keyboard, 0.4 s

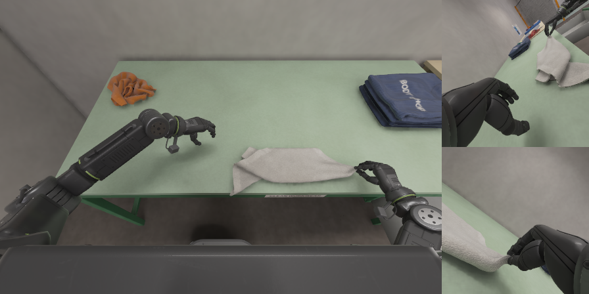R 480 554 263, -14 78 61, 0 -62 79, 0, tips 11 33 105, 19 43 106, 4 44 107, -11 39 102, -23 40 92. L -55 517 367, 25 96 8, -84 26 -48, 44, tips 13 -11 104, 18 -67 105, 3 -68 105, -10 -68 102, -23 -69 91. Base. Head 0 57. Camera 1411, 0 84 54, 100 0 0

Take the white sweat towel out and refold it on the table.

R> d1 L> d28 f8 i2 e5 j1
